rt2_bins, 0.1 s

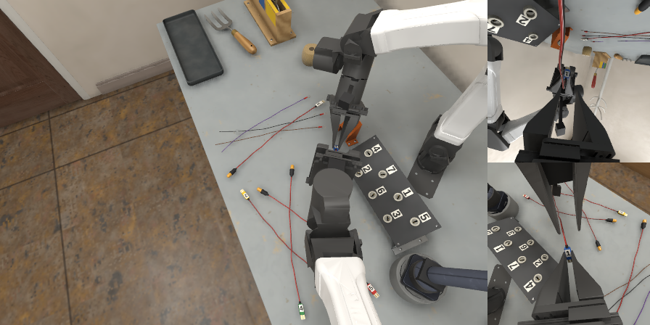R 279 -152 132, -15 63 -76, 95 29 6, 10. L 272 -105 154, 28 -93 -22, 96 29 1, 27. Camera 224 217 746, 31 -32 -89, -84 -54 -9

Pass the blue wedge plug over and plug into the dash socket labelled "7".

0 128 128 128 128 128 128 225 127 124 124 126 126 129 174
